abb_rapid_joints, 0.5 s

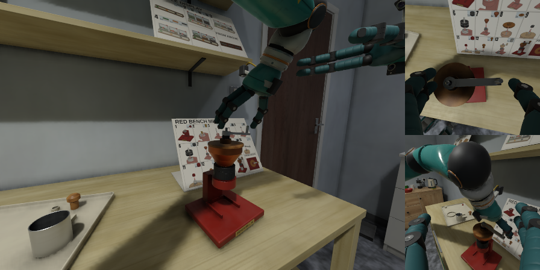R joints 48 45 9 91 121 -83 42, 488 -193 386, 11 99 -7, 99 -10 6, 126, tips 0 -75 146, 12 74 147, -12 74 147. L joints 125 5 -103 44 -82 89 3, 581 -55 258, 39 37 -84, 58 -81 -9, 112, tips 0 65 145, 12 -63 147, -12 -64 147. Torso joints 479. Base. Camera 200 9 274, 99 9 -14, 9 -100 0
T_ROB_R: MoveAbsJ [48.2,45.2,9.1,90.7,121.4,-82.5,42.1], vmax, fine, tool0;
T_ROB_R: g_MoveTo 126.1;
T_ROB_R: Set_thumb [0.0,-74.9,145.6];
T_ROB_R: Set_index [11.5,73.6,146.7];
T_ROB_R: Set_middle [-11.5,73.6,146.7];
T_ROB_L: MoveAbsJ [124.9,5.4,-103.4,43.6,-81.9,88.8,3.4], vmax, fine, tool0;
T_ROB_L: g_MoveTo 111.8;
T_ROB_L: Set_thumb [0.0,65.3,145.5];
T_ROB_L: Set_index [11.5,-63.3,146.6];
T_ROB_L: Set_middle [-11.5,-63.8,146.6];
Set_torso [479.4];
Set_base [0.0,0.0,0.0];

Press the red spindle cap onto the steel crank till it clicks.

T_ROB_L: MoveAbsJ [127.5,5.5,-102.0,44.8,-80.8,91.1,4.3], vmax, fine, tool0;
T_ROB_L: g_MoveTo 112.0;
T_ROB_L: Set_thumb [0.0,65.2,145.5];
T_ROB_L: Set_index [11.5,-63.6,146.6];
T_ROB_L: Set_middle [-11.5,-63.6,146.3];
